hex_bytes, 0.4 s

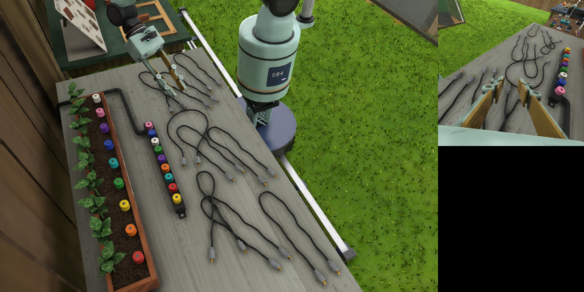R -174 842 958, 57 65 -50, -64 -3 -76, 42. Camera 930, 0 79 62, 100 0 0

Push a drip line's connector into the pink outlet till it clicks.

7B180084780C82484EC26
